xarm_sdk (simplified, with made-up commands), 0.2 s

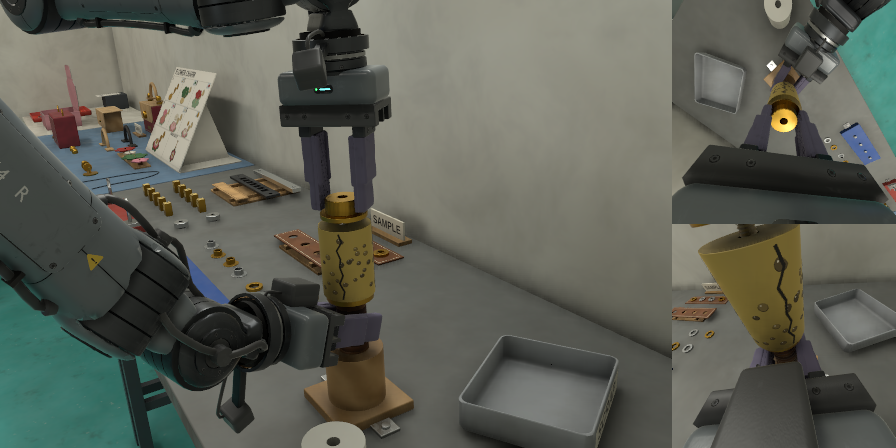R 307 -56 100, 87 36 -34, 39 -92 0, 33. L 302 -58 241, 0 0 -100, -69 72 0, 35. Base. Camera 67 -604 417, 36 87 -33, 91 -41 -7
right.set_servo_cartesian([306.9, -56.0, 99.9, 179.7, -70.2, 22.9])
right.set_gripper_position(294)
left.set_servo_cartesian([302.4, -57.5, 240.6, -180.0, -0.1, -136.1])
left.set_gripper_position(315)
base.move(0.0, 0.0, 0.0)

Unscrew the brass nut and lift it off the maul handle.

right.set_servo_cartesian([308.1, -54.8, 100.0, 179.6, -70.2, 22.7])
right.set_gripper_position(199)
left.set_servo_cartesian([302.4, -57.5, 240.6, -180.0, -0.1, -109.6])
left.set_gripper_position(221)
base.move(0.0, 0.1, 0.0)
